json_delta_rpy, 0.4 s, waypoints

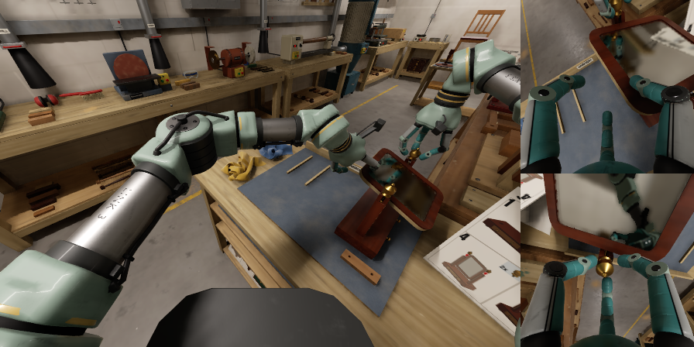R 585 -488 274, 0 -1 -100, 91 42 0, 36, tips 0 -25 146, 22 13 147, -23 13 146. L 553 -302 260, 35 -67 -65, -81 -56 15, 74, tips 0 45 146, 39 -22 147, -39 -22 147. Base. Head 0 41. Camera 111 -4 601, 75 0 -66, 0 -100 0

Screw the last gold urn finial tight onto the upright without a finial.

{"right": {"position": {"x": 0.3, "y": 0.2, "z": 0.1}, "rotation": {"roll": -0.3, "pitch": 0.4, "yaw": 52.8}, "grip": 0.26, "thumb": {"thumb_x": 0.0, "thumb_y": -1.0, "thumb_z": 0.2}, "index": {"index_x": -0.1, "index_y": 0.8, "index_z": -0.2}, "middle": {"middle_x": 0.3, "middle_y": -0.3, "middle_z": 1.0}}, "left": {"position": {"x": 0.1, "y": 0.3, "z": -0.1}, "thumb": {"thumb_x": 0.0, "thumb_y": -0.6, "thumb_z": -0.1}, "index": {"index_x": 0.4, "index_y": 0.0, "index_z": 0.0}, "middle": {"middle_x": 0.2, "middle_y": -0.8, "middle_z": -0.1}}}
